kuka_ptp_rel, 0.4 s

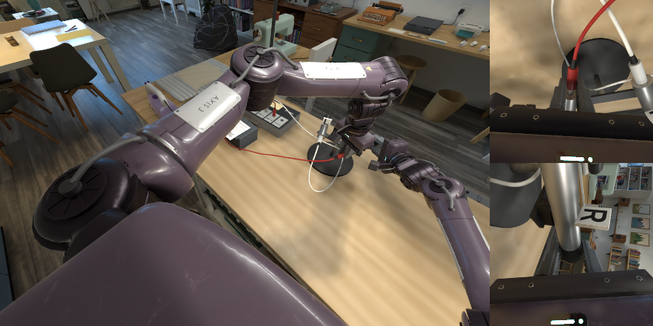R joints 54 11 -49 47 -24 2 122, 785 19 130, 69 65 -32, 14 31 94, 31. L joints 96 11 -104 54 -73 9 111, 655 76 138, 17 -7 -98, 40 91 0, 14. Torso joints 741. Base. Head 42 52. Camera 115 51 625, 45 41 -79, 67 -74 0

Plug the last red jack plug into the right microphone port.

R: PTP_REL {A1 0.41, A2 -0.41, A3 -0.09, A4 -1.11, A5 -0.06, A6 0.48, A7 -0.14}
R: GRIP(21.7)
L: PTP_REL {A1 -0.20, A2 -1.59, A3 -0.48, A4 -2.77, A5 0.06, A6 0.88, A7 -0.99}
L: GRIP(0.0)
SET_base({forward -0.3, left 0.1, turn_left 0.02})
